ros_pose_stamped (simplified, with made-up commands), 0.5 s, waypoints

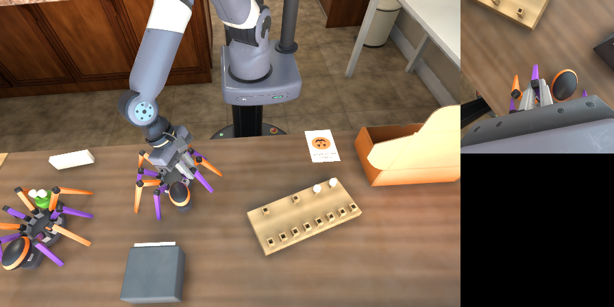R 498 -195 107, 16 34 -93, 90 -44 0, 12. Base. Camera 876 -66 687, -59 -3 -80, 4 100 -7
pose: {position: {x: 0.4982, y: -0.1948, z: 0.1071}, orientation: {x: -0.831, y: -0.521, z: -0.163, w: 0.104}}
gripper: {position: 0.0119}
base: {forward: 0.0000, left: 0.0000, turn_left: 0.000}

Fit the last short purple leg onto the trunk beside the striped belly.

pose: {position: {x: 0.4966, y: -0.2008, z: 0.0985}, orientation: {x: -0.829, y: -0.525, z: -0.161, w: 0.105}}
gripper: {position: 0.0000}
